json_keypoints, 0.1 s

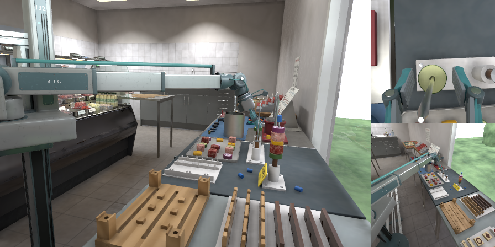R 505 931 935, 43 25 -86, 50 -87 0, 51. Base. Camera 1110 -117 1167, -71 67 -20, 68 73 3
{"arm": {"points": [453.1, 900.8, 1038.6, 487.5, 962.0, 935.0, 522.9, 900.1, 934.7]}, "base": [0.0, 0.0, 0.000]}

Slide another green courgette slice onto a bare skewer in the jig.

{"arm": {"points": [453.2, 900.9, 1038.8, 487.5, 962.1, 935.1, 522.9, 900.2, 934.8]}}
